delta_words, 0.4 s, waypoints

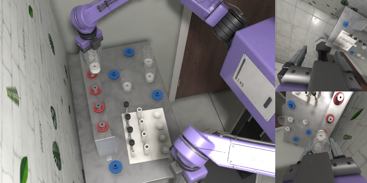R -182 954 773, 0 100 0, -70 0 -71, 56. L 125 836 256, 0 100 0, -44 0 90, 94. Base. Camera 2020, 0 85 53, 100 0 0

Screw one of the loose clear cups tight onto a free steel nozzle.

R left 19 down 16 away 1 tipaway 1 close 1 L right 0 B500500500
